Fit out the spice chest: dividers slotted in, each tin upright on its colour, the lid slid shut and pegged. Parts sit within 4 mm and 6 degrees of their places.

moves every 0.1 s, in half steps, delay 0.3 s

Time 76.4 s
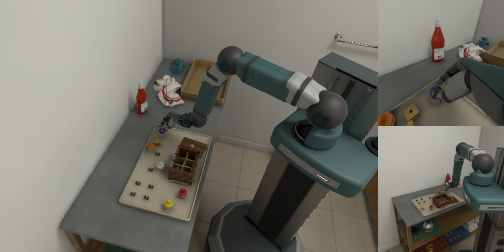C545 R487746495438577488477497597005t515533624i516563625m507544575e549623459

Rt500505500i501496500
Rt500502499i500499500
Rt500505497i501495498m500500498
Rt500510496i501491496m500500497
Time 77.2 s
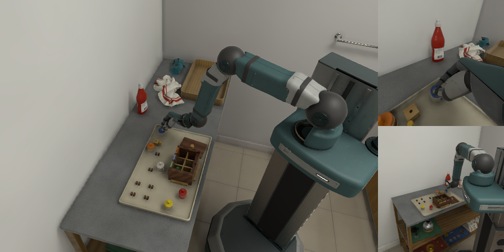C545 R487746495438577488477497597000t515538624i516559625m507544573e549623459

Rm500500497
hold
R500494500m500500497
R500482500
R500462500t502510497m500500497
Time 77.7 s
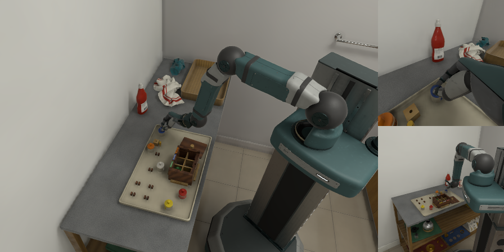C545 R487746495438577488477497597000t515538624i516559625m507544569e549624459

R500444498
R502428494m500500497
R505418488
R512426471500498500500
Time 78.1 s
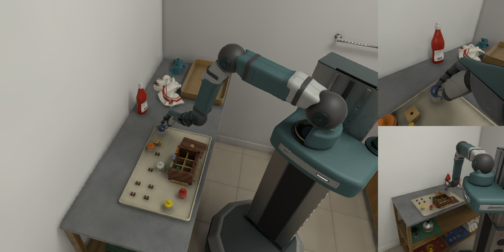C545 R487742495438577488477497597000t515538624i516559625m507544566e549620459

R524452444500494500500
R536480416500490500500
R544494393500488500500
R551500379498486500500
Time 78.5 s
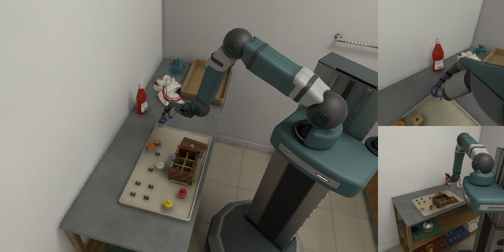C545 R489726493438577488477497597000t516538624i516559625m507544563e552605456

R553500376498484500500
R551502379500482500500
R546502385500482500500
R537502402498484500500
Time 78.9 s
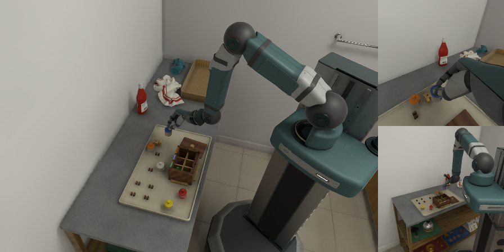C545 R498724472439577483469497595000t516538624i516559625m507544563e550598450

R527502428498488500500
R515504453500492500500
R506508476
R501508492
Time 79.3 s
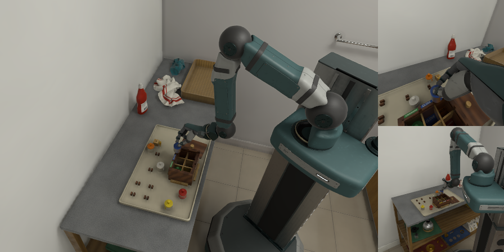C545 R509724449442577476458497591000t516538624i516559625m507544563e545598442

R498504498500500500500
hold
hold
hold
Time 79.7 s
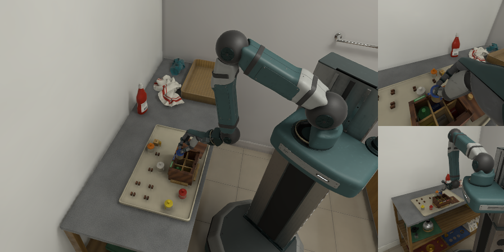C545 R511725443443577473455497589000t516538624i516559625m507544563e543600439

R502502498
R504508496500500500500
R504522496
R502536498
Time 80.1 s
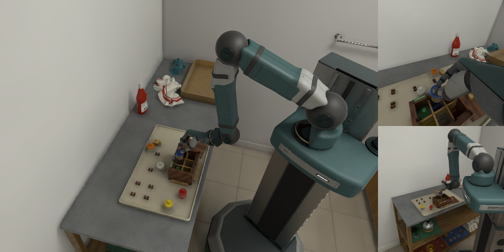C545 R511725443443577473455497589000t516538624i516559625m507544563e543600439

R500550500
R500560500
R500554500
R502542500
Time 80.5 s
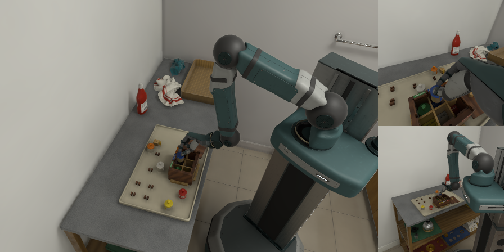C545 R512730443443577473454497589000t516538624i516559625m507544563e542605440

R502524500
R502514500
hold
hold
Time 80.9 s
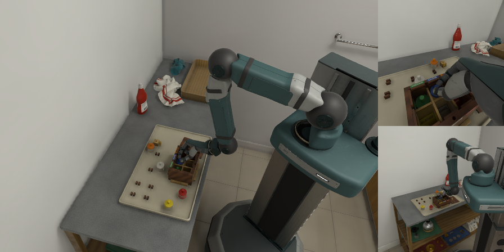C545 R512741443443577473454497589000t516538624i516559625m507544563e539617441

hold
R500500500t501505499i500495499
Rt499500500i500499500
Rt500498500i500502500
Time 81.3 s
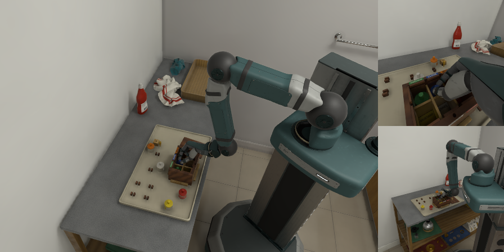C545 R512742443443577473454497589000t516538624i516559625m507544563e539619441

Rt500497500i500503500
hold
Ri500501500
Rt500497500i500498500m500500502
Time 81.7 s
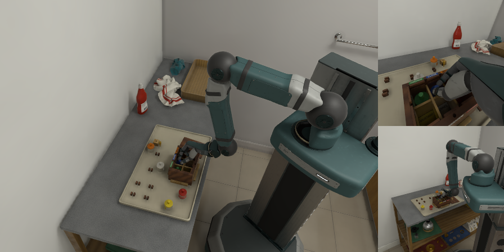C545 R512743443443577473454497589000t515537624i516560625m507544563e539619441

hold
Rt500497500
Rt500497500
hold
hold
Rt499497500
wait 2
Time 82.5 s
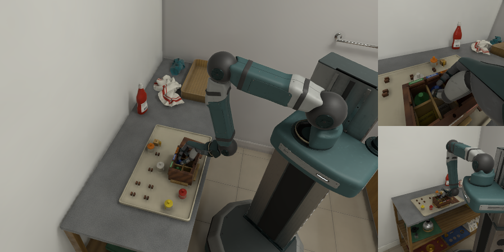C545 R512742443443577473454497589004t516533624i516560625m507544565e539619441

R504484500
R508466503t498497501
R506452500t499499501i500501500m500500502
R502450494m500498504
R494466473498494498500t500501500m500497504
R486484451498486494500i499501500m500498504
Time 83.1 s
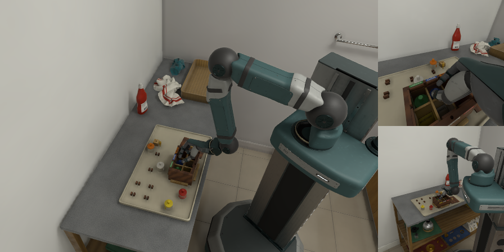C545 R513738443443578473455497589007t515530624i516560625m507544565e539615441

R476496420499476490500m500500502
R467498397497470488500m499500502
R465498381497466488500m499500502
R463498375499466488500
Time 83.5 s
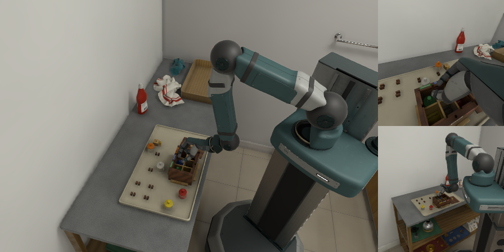C545 R511732436447579469449499586005t515531624i516562625m507541569e540607437

R465498379499466486500m500501502
R468498391499470488500
R476504414501478490500
R482512441500484494500m500501501
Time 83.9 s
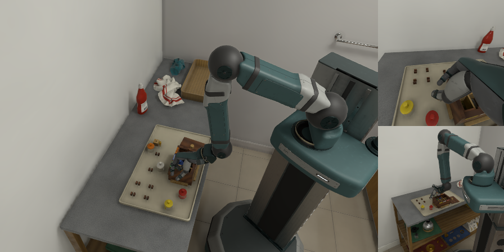C545 R505732412463583457430506571006t515531624i515562625m506541571e537602419

R490526467m500501501
R497534488m500501501
R500524496m500501501
R500508500500500500500
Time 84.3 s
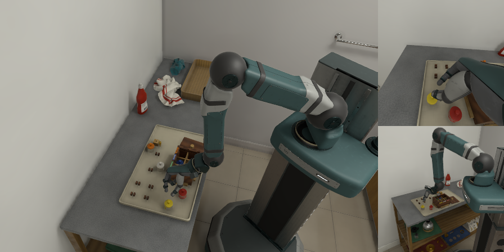C545 R500734396475585453421510560006t515531624i515562625m506542573e537599406

R500500500
hold
R500502500t500497500i500503500
R500510500
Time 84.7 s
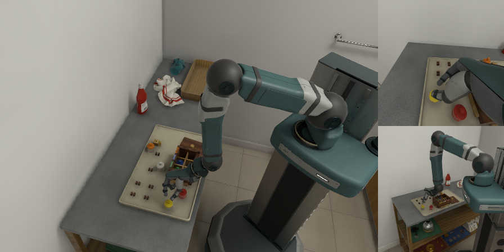C545 R500738395475585453421510560007t515531624i515562625m506543574e535604405

R500518498
R500526498
R500532498
R500528498
R500518500
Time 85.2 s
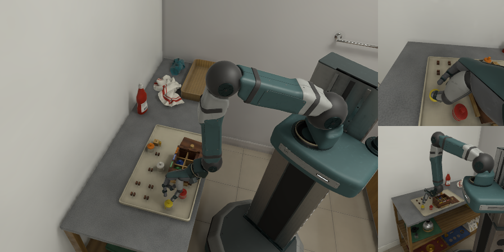C545 R500740395475585453421510560010t515529624i515565625m506544574e534606405

hold
R500502500
hold
hold
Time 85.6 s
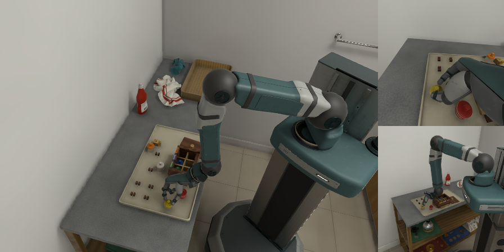C545 R500745394476585453420511560011t515528624i515565625m506544574e533611404

Rt500506500i500495500
hold
Ri500495500
Rt500505500i500495500
Rt500504500i500495500
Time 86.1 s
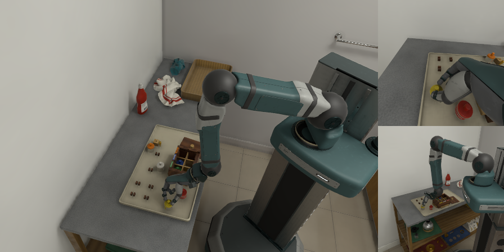C545 R500746394476585453420510560008t515530624i515563625m506544574e533612404

Rt500504500i501495500
Rt500502499i500497499
R500502500t501507497i501493497m500500498
Rt501511496i502489496m500500497
